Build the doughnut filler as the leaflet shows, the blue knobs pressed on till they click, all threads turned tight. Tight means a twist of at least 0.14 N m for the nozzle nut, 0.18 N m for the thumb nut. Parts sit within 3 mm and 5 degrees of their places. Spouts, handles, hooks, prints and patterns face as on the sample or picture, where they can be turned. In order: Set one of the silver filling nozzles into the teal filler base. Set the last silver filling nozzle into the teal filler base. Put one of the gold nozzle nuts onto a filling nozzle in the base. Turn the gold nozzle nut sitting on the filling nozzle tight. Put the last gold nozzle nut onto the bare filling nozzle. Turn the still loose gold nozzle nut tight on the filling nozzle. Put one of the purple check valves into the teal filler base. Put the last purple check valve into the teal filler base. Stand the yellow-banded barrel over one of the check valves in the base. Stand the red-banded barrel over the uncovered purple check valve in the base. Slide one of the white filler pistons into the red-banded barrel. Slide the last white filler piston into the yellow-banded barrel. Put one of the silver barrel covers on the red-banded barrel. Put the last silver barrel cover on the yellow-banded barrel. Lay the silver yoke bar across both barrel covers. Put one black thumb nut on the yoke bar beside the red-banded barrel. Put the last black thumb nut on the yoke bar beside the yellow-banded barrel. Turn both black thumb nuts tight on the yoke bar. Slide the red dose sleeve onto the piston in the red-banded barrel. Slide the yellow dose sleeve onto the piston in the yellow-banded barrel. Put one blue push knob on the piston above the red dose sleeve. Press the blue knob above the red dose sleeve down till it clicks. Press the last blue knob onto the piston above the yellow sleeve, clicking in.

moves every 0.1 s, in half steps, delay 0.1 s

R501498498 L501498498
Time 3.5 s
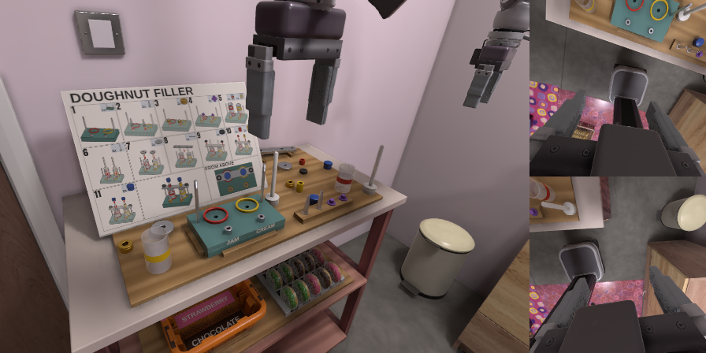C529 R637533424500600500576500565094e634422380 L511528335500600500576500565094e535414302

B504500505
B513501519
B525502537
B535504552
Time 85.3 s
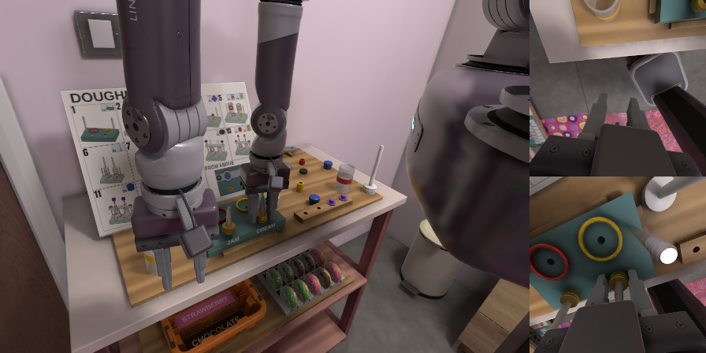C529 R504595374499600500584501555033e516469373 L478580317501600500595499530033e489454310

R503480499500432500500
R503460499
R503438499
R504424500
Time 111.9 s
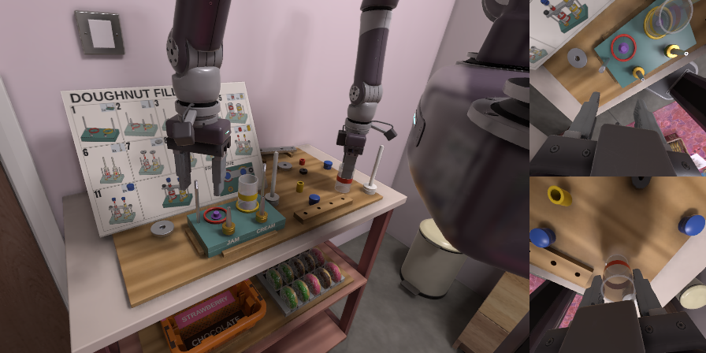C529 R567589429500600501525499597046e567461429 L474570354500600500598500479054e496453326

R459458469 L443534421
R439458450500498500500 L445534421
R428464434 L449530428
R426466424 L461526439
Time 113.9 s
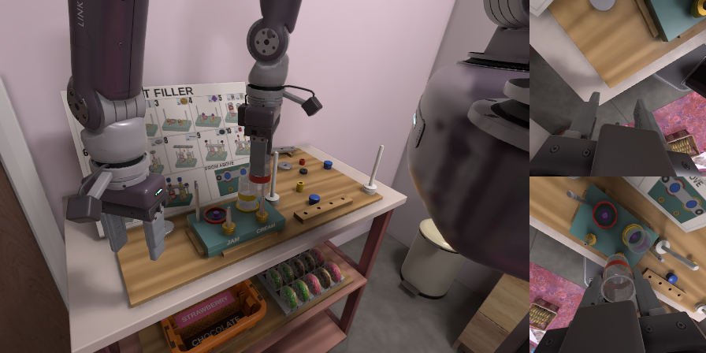C529 R499563373500600501520499598046e525441369 L457580330500600500598500479054e484460314

R418548513
R439548515
R459538513
R479522508
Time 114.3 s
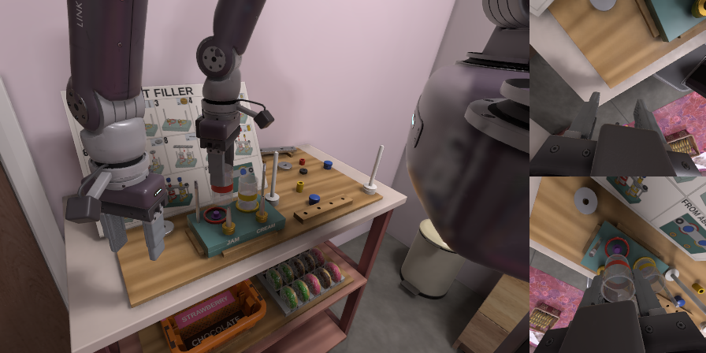C529 R480572375500600500520500598046e517457370 L457581331500600500598500479054e484460314

hold
hold
hold
hold
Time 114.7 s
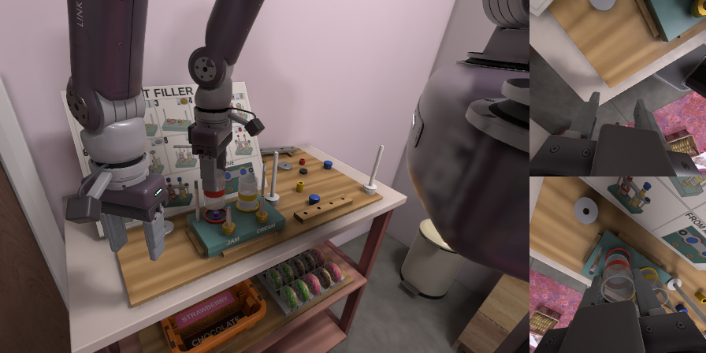C529 R478574376499600500520500598046e516458370 L457580330500600500598500479054e484460314

hold
R504498502 L502498501
hold
R504498502
L502498501
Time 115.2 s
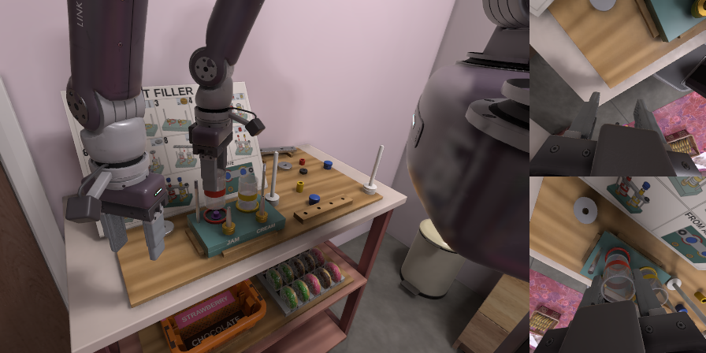C529 R478574376499600500520500598046e516458370 L457580331500600500598500479054e484460314

hold
R503504499
R503520499
R503532499
R503532499
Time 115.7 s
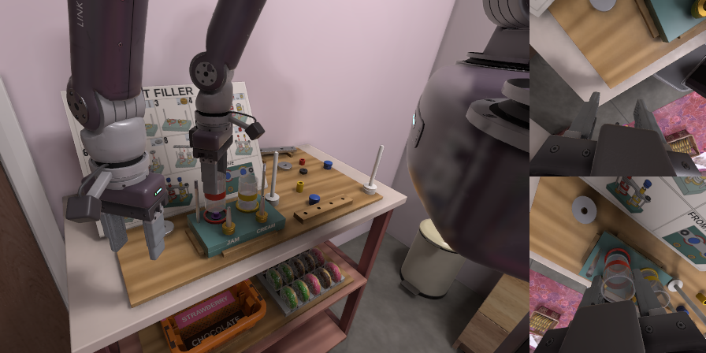C529 R478578376500600500520500598046e515462370 L457580331500600500598500479054e484460314

R502524501
R502518501
R502516501
hold
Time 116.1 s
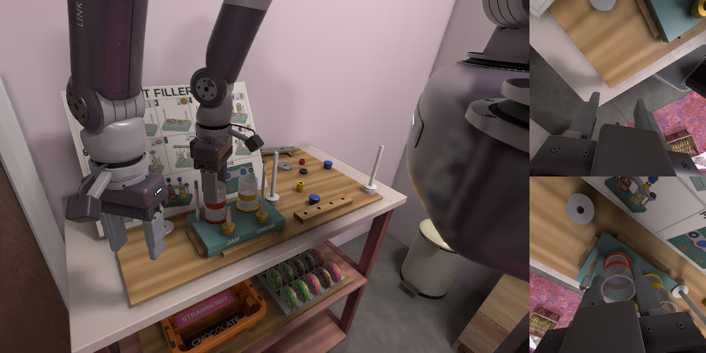C529 R478582376499600500520500598046e515465371 L457580331500600500598500479054e484460314

hold
R503500499500500500510
R503500499500500500508
hold
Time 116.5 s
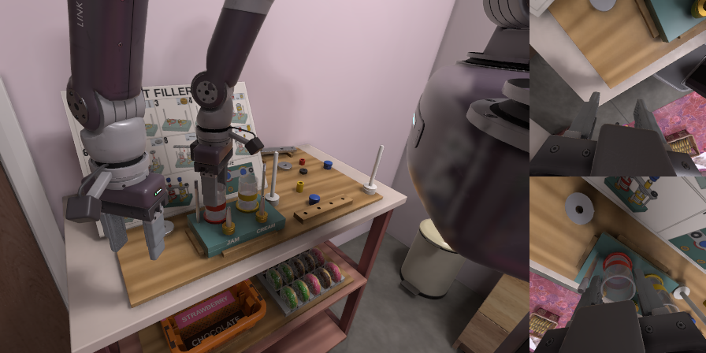C529 R478583376499600500520500598054e515466371 L457581331500600500598500479054e484460314

R502492501
R502482501
R502470501
R504460500
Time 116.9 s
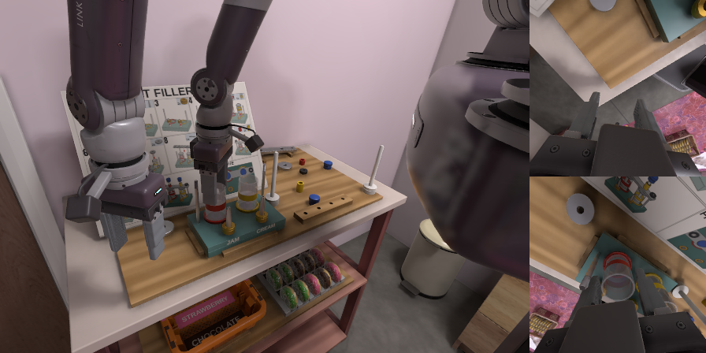C529 R478581376499600500520500598054e515465371 L457580331500600500598500479054e484460314

R514454508
R530450522
R551450539500502500500
R568454554498502499470
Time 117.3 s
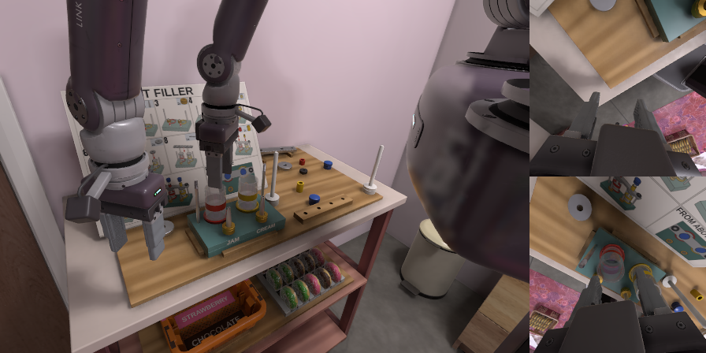C529 R484570380499600501521500598054e519453374 L457581331500600500598500479054e484460314

R579460565498504499500
R582466566501504498500
R583474564
R581482564501502498500
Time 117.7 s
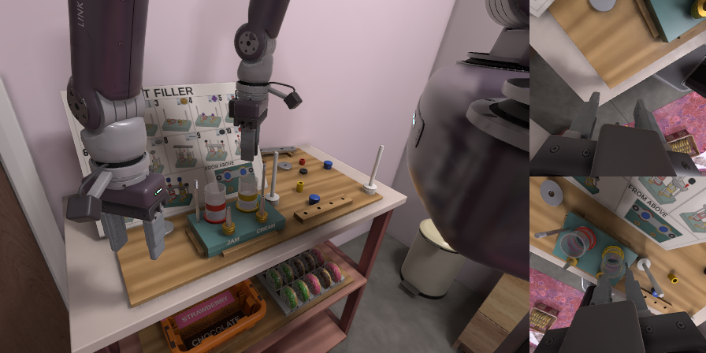C529 R500563394499600500523500597024e528443384 L457580331500600500598500479054e484460314

R571488557
R559492545501502498500
R538496527501502498500
R517498512
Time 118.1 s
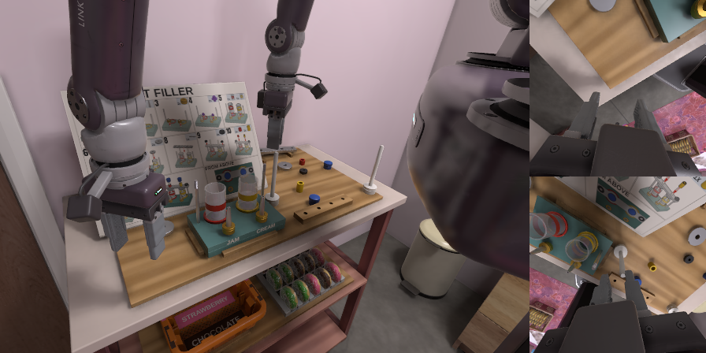C529 R511562404499600500524500597024e534439392 L457580331500600500598500479054e484460314

hold
hold
hold
hold
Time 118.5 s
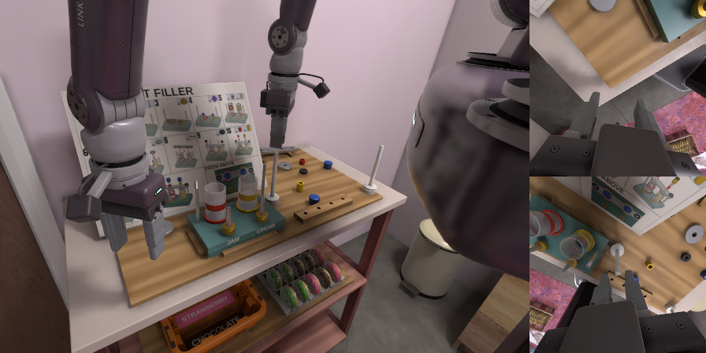C529 R512562405500600500524500597024e534439392 L457580331500600500598500479054e484460314

R503522499
R503546499
R502564501
R500566500
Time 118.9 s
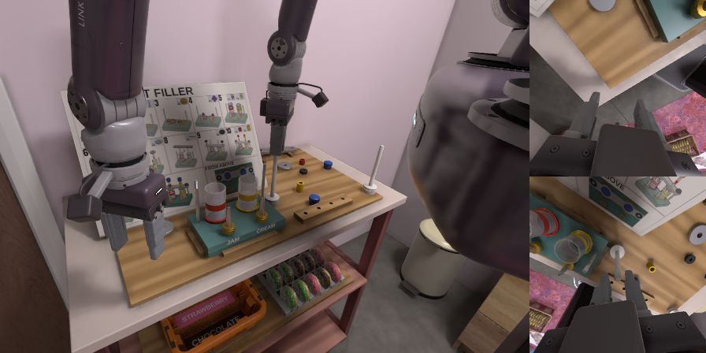C529 R512570405500600500524500597024e531447394 L457580331500600500598500479054e484460314

R503562499
R503554497 L503498499
R503532499
R500512500
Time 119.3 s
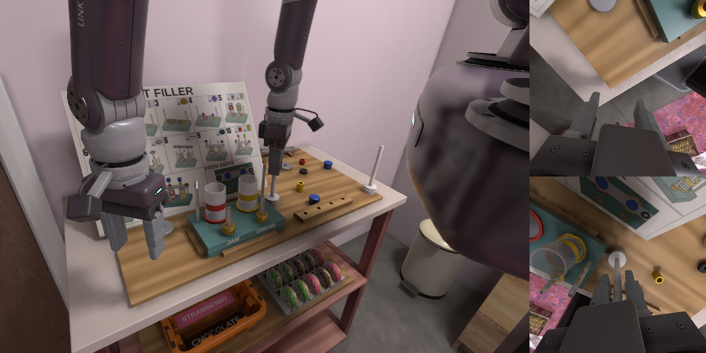C529 R512581405500600500524500597024e528456396 L457580331500600500598500479054e484460314

hold
hold
R503498499500500500476
hold
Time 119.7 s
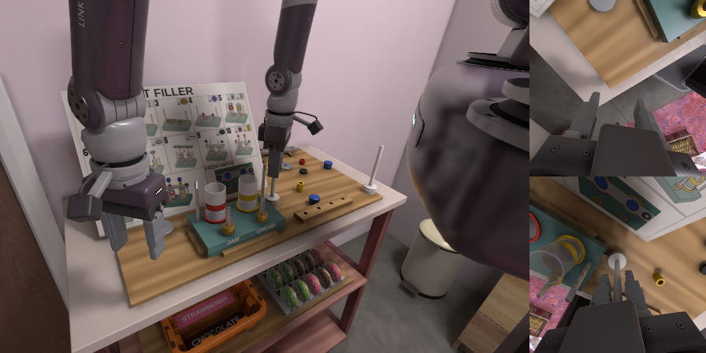C529 R512582405500600500524500597024e528457396 L457580331500600500598500479054e484460314

hold
hold
R501496498
R501484498
R501470498
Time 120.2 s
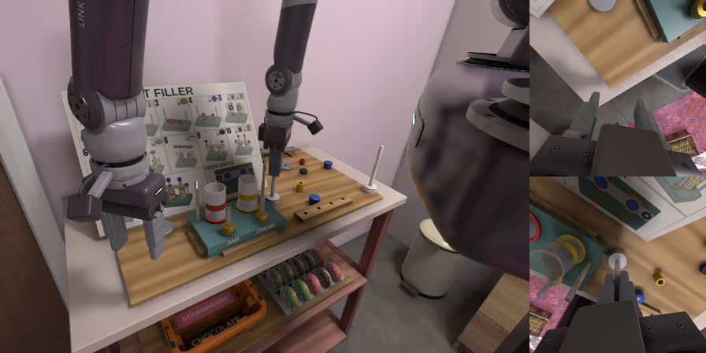C529 R512581405500600500524500597010e528456396 L457580331500600500598500479054e484460314

R494452499
R482438501
R467428501
R454420500
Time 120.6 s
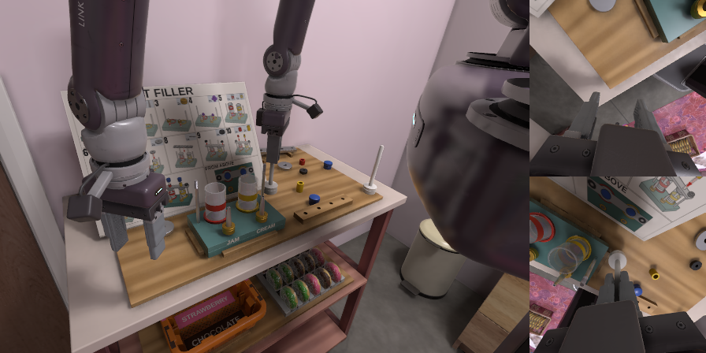C529 R509571405500600500524500597010e530449394 L457580331500600500598500479054e484460314

R449418493500498500500
R449422482
R445432465500498500500
R441446450
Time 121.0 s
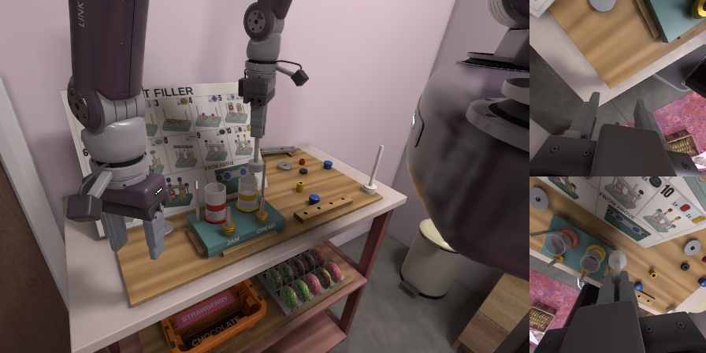C529 R497552401500600501523499597010e532437385 L457580331500600500598500479054e484460314

R444464434500498500500
R448478423499496502500
R453484418
R456486424497498501500
